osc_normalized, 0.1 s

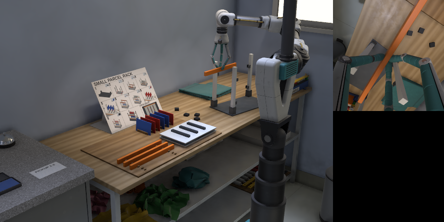R 549 -387 295, 0 1 -100, 100 -6 0, 5, tips 0 -15 198, 5 3 196, -5 3 196. Base. Camera -751 1661 945, 60 -72 -36, -77 -64 0

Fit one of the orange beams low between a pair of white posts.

[0.015, -0.135, 0.049, 0.001, 0.001, -0.010, 0.76, 0.000, 0.000, 0.000, 0.000, 0.000, 0.000, 0.000, 0.000, 0.000, 0.000, 0.000, 0.000]
